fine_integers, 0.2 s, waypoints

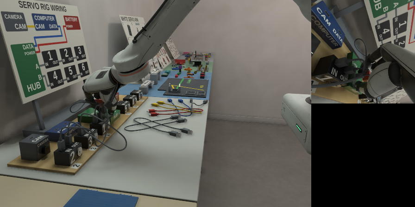R 766 -61 60, 7 -61 -79, 95 -20 24, 2, tips 23 48 176, 31 90 177, 8 53 98, -14 52 85, -30 52 79. Base. Camera 396 795 344, 21 -94 -28, -98 -22 1
76644,-6085,6048,20266,15240,-4427,203,2297,4792,17650,3091,8997,17675,792,5254,9779,-1392,5226,8501,-2995,5217,7948,0,0,0

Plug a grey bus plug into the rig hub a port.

76823,-6281,6553,19861,17018,-4420,263,2388,4705,17746,3048,9031,17672,793,5256,9771,-1399,5148,8575,-2911,5227,7943,2,11,7
